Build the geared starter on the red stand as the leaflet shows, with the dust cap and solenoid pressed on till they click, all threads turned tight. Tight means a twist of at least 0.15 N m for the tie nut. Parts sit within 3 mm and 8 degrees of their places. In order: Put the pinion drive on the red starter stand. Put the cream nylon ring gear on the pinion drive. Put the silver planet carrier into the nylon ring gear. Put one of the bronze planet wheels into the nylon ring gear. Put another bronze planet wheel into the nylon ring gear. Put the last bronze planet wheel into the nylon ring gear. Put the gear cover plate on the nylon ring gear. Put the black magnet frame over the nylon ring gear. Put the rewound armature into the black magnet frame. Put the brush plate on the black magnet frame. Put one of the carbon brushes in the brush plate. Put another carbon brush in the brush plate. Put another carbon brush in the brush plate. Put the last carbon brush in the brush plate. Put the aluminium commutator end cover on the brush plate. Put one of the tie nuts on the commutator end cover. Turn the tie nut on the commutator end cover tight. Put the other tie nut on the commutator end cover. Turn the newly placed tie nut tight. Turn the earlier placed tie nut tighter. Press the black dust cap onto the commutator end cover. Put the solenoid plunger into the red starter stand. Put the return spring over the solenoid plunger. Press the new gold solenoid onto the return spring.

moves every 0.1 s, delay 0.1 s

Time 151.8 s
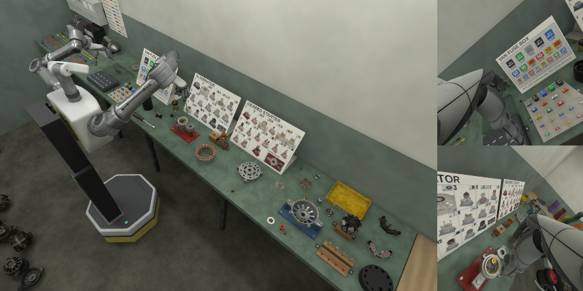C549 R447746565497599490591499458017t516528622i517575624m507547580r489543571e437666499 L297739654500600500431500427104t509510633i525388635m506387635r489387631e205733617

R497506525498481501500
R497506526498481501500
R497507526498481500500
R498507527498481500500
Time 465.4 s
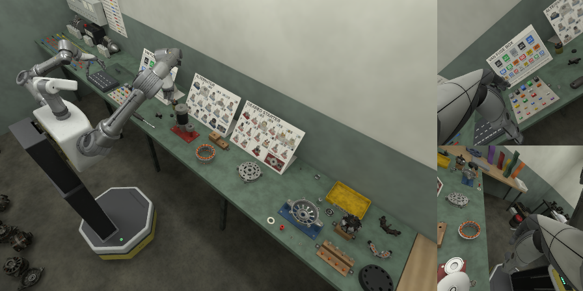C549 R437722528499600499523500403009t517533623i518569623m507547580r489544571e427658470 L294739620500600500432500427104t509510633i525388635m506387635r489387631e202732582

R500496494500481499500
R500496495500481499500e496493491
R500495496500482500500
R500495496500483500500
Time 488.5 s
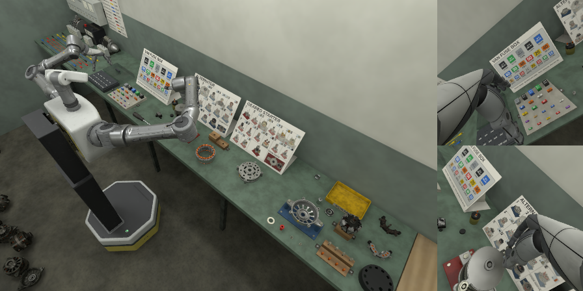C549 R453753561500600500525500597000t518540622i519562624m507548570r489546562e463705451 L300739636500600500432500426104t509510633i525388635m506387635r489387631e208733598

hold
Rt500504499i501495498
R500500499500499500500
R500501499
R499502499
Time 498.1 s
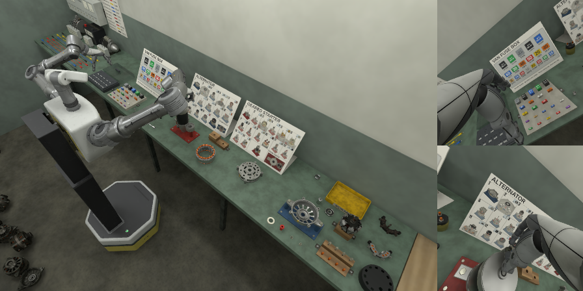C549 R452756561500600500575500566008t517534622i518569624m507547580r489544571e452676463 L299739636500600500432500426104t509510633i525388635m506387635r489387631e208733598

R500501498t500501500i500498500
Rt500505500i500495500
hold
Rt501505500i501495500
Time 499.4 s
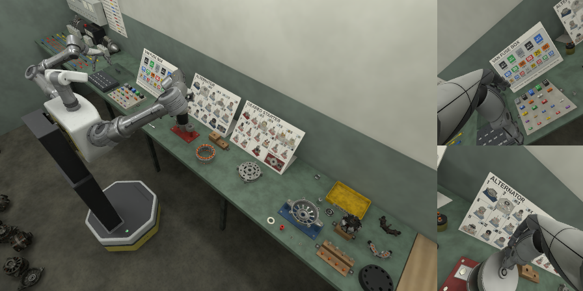C549 R452757560500600500580500561000t518540622i519562624m507547576r489544567e452676464 L300739636500600500432500426104t509510633i525388635m506387635r489387631e208733598

R499500499500553500500t501510496m500500497r500501497e482489553
R499499499499555500500t501510496m500500497r500501497
R500500499499555500500
R500500499499555499500t501510496m500500497r500501497
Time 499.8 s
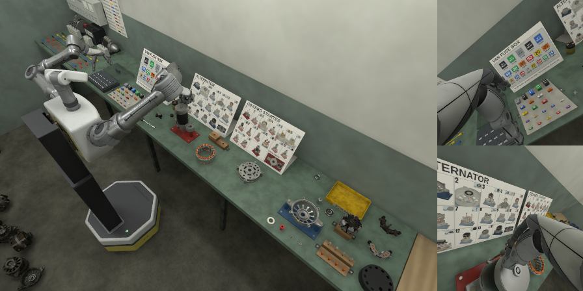C549 R452757561499600500599501486000t518540622i519562624m507547572r489545563e445671483 L299739636500600500432500426104t509510633i525388635m506387635r489387631e208732598

R500500498499555499500e487513542
R500500498500555500500t501511496m500501497r500501498
R500500498500554500500
R500500498500554500500
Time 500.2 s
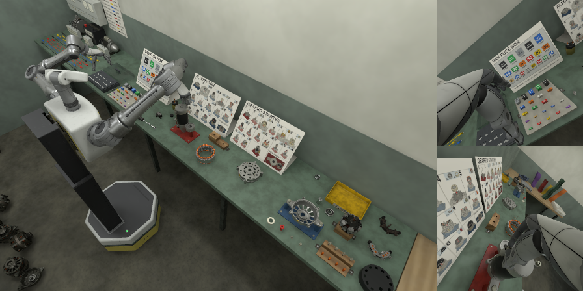C549 R452757561500600501556501417000t518539622i519562624m507548568r489546560e441676500 L300739636500600500432500426104t509510633i525388635m506387635r489387631e208733598

R500500498500555500500
R500500498500555500500e506525511
R500500498500555501500
R500500498500555501500
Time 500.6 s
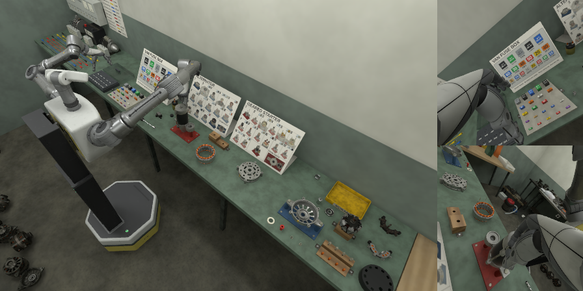C549 R452757561501600500477500403000t518539622i519562624m507548568r489546560e443686506 L300739636500600500432500426104t509510633i525388635m506387635r489387631e208733598

R501500498500554501500
R501500498500554500500e517510477
R500500497501555500500
R500500497501555501500
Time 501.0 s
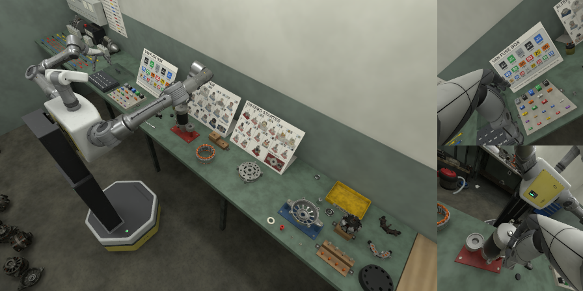C549 R452757561501600499413501451000t518539623i519562624m507548568r489546560e449693499 L300739636500600500432500426104t509510633i525388635m506387635r489387631e208733598

R501500497501555501500e515494454
R501499497501555501500
R501499497501555500500
R501499497501555500500t501511496i501492497r500501500
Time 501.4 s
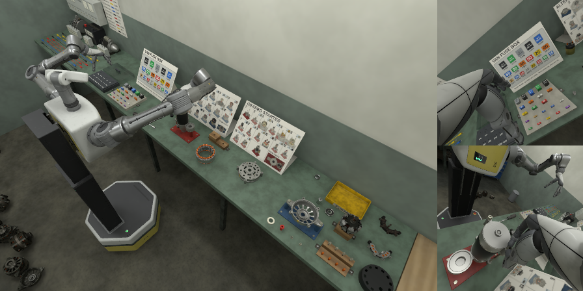C549 R452757561501600499405501531000t518539623i519561623m507548568r489546560e456689480 L300739636500600500432500426104t509510633i525388635m506387635r489387631e208733597

R500499496502556500500
R500500496502555500500
R500500496501554501500e490477473
R499500497501550500500t501508497i501494498e483467490
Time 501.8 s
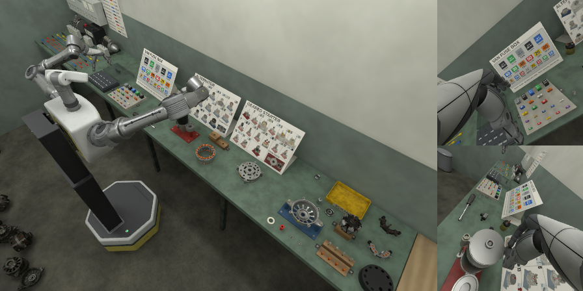C549 R452757561500600499459501591000t518540623i519562624m507548568r489547560e455681460 L300739636500600500432500426104t509510633i525388635m506387635r489387631e208733598

R499500498502532500500t501506497i501496498m500500502r500499501
R498499498501512500500t500505498i500497499r500499502
R499499498t500502499i500499499m500500501r500500501
Rt500499500i500499500m500500499r500501499
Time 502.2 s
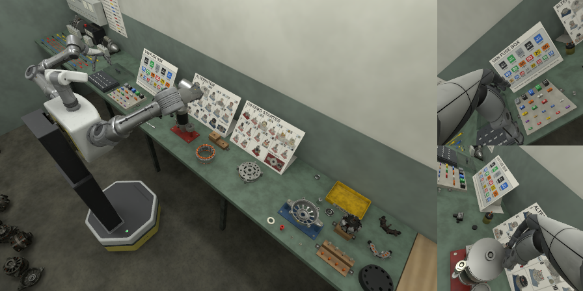C549 R452757561500600500497500600000t518540623i519562624m507548569r489546562e449671458 L300739636500600500432500426104t509510633i525388635m506387635r489387631e208733598

Ri500501500
Rt500499500m500500499
Rt500499500i500501500
Rt500497500i500502500
Rt499494500i499506500m500499503r500499503
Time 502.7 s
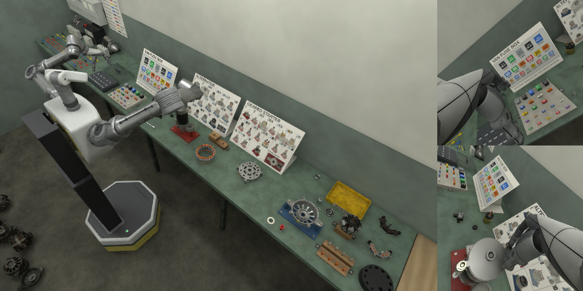C549 R452757561500600500497500600002t517538623i519564624m507548568r489547560e449670458 L300739636500600500432500426104t509510633i525388635m506387635r489387631e208733598

Rt499495500i499504500m500499506r500499505
Rm500498508r500499506
Rt500500499m500500507r500499506
Rm500500505r500498505
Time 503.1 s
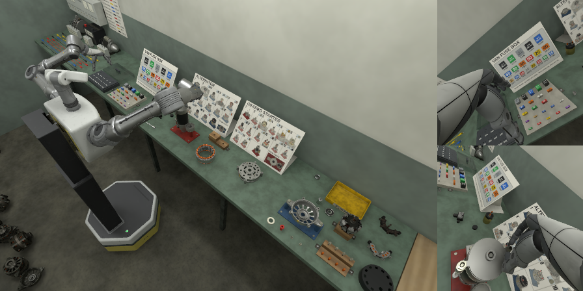C549 R452757561500600500497500600009t517533623i518568624m507546575r489546566e449670458 L300739636500600500432500426104t509510633i525388635m506387635r489387631e208733598

Rr500498504
Rm500500502
hold
R500500498500499500500
R500499499500493500500
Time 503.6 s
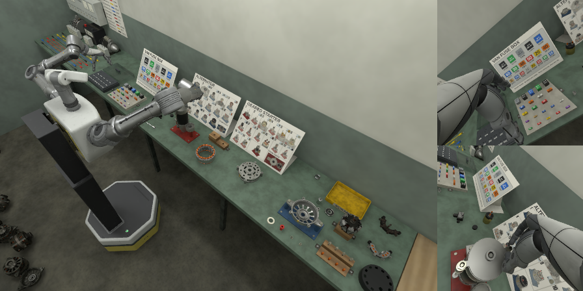C549 R452757561500600500497500600008t517533622i518568624m507546579r489543571e449670458 L300739636500600500432500426104t509510633i525388635m506387635r489387631e208733598

R500498499500484500500
R500499499500469500500
R501500499501455500500
R501500499501449501500
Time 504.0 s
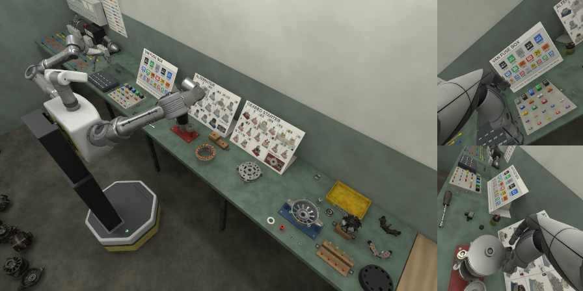C549 R452757561501600499471501596008t517533622i518568624m507546580r489543571e454679457 L299739636500600500432500426104t509510633i525388635m506387635r489387631e208733598

R500499499500448501500
R499499500500447501500
R498499500500447501500e496515553
R498500499499447500500
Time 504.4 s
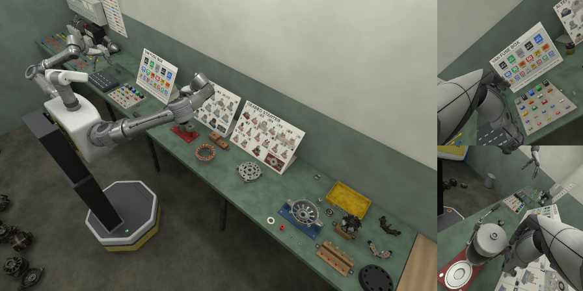C549 R452757561500600501407499538008t517533622i518568624m507547580r489543571e458693475 L300739636500600500432500426104t509510633i525388635m506387635r489387631e208733598

R498499499499447499500
R498500499499447499500
R498499499499448499500
R499499499498447499500
